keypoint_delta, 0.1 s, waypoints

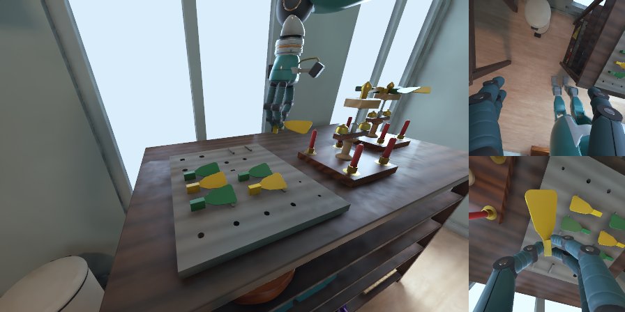R 121 91 420, 0 100 0, -69 0 -73, 7, tips 0 -11 145, 12 12 147, -12 13 146. L -409 -107 67, 0 100 0, 82 0 57, 126, tips 0 75 145, 12 -74 147, -12 -74 147. Base. Head -35 25. Camera 251, 0 42 91, 100 0 0

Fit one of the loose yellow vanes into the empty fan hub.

R530481506499500487501500509t500510495i500491497m500492497 L500500500500500500500500500 B500500500 E501500
